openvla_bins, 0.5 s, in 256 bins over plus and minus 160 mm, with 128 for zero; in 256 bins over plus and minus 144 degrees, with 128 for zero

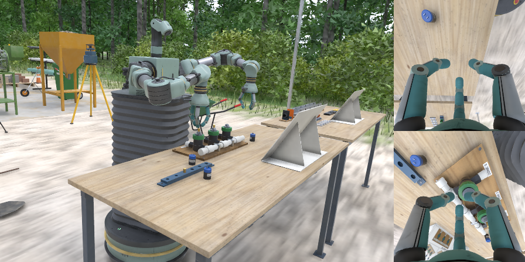R 8 -34 1506, -5 97 24, 20 -22 95, 23, tips 0 -19 147, 17 10 147, -17 10 147. L 320 -151 1943, -6 97 24, -99 -8 9, 42, tips 0 29 147, 25 -15 146, -25 -15 147. Base. Camera 484, 6 -97 -24

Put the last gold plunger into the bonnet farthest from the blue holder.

109 168 36 128 128 128 40 128 128 128 128 128 128 128 128 128 128 128 127 128 128 128 76 128 128 128 128 128 128 128 128 128 128 128 128
